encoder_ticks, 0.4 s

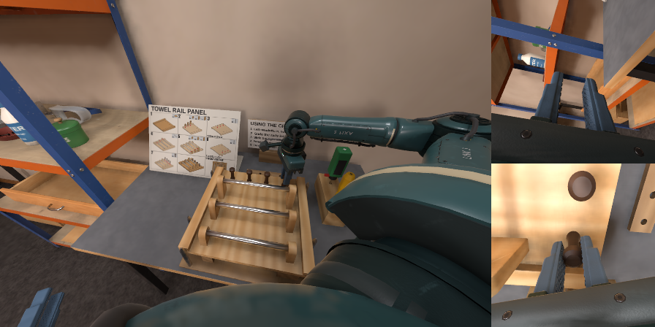R joints 68 86 -76 117 -95 83 -31, 357 -400 123, 1 0 -100, 89 -46 0, 19. L joints 20 73 -80 128 -74 -59 -146, 395 231 112, 97 -26 -2, -2 -1 -100, 24. Torso joints 362. Base. Head -35 40. Camera 100 -49 539, 63 -44 -64, -57 -82 0
2819,3027,1188,3380,966,2998,1691,19,2274,2874,1136,3504,1201,1382,388,24,362,0,0,2048,1649,2503

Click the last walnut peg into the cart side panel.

2845,3034,1219,3386,996,3047,1687,36,2273,2874,1136,3503,1200,1381,389,24,362,0,0,2048,1651,2503
